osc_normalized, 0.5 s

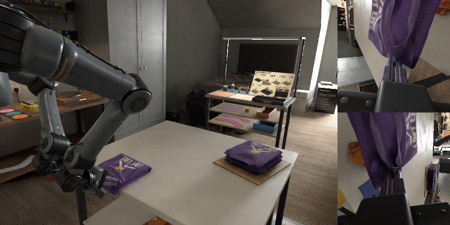R 401 -79 39, 87 1 -50, 50 1 87, 4. L 399 81 40, 87 1 -50, -50 0 -87, 3. Base. Camera -127 -750 577, 76 58 -29, 61 -80 1

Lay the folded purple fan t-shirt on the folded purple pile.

[0.035, 0.001, 0.053, -0.001, 0.006, 0.000, 0.03, 0.031, 0.000, 0.051, 0.000, 0.000, 0.000, 0.04, 0.000, 0.000, 0.000]
